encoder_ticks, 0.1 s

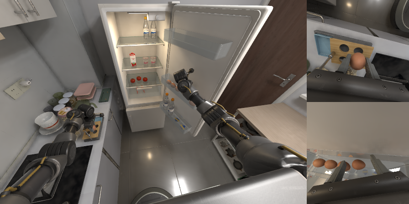R joints 54 21 -38 69 23 -92 47, 749 -404 496, 43 -54 -72, -79 -62 -1, 73. L joints 46 13 -6 41 -32 -84 -63, 655 373 261, 1 18 -98, -100 1 -1, 41. Torso joints 924. Base. Camera 131 -15 975, 70 -14 -70, -19 -98 0
2658,2283,1618,2828,2307,1000,2586,73,2567,2192,1978,2515,1684,1091,1326,41,924,0,0,2048

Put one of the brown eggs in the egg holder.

2661,2278,1622,2817,2309,998,2590,73,2566,2193,1977,2514,1685,1094,1325,39,924,0,0,2048
